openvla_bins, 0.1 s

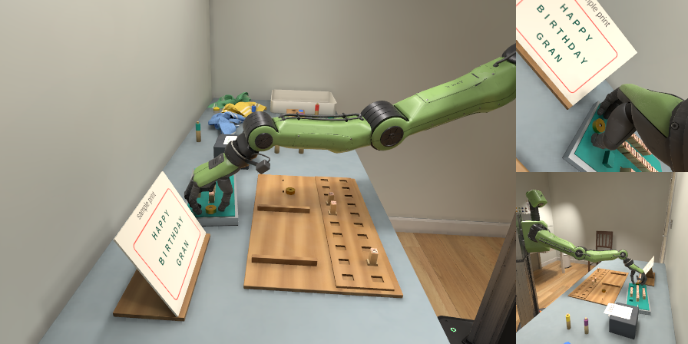R -113 82 859, -8 82 57, -99 1 -16, 38, tips 15 21 124, 24 73 125, 6 74 125, -10 40 66. Base. Camera 482, 3 -91 -42

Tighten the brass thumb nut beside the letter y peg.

128 128 128 128 128 128 109 128 126 128 128 128 128 128 128 128 128 128 128 128 128 128
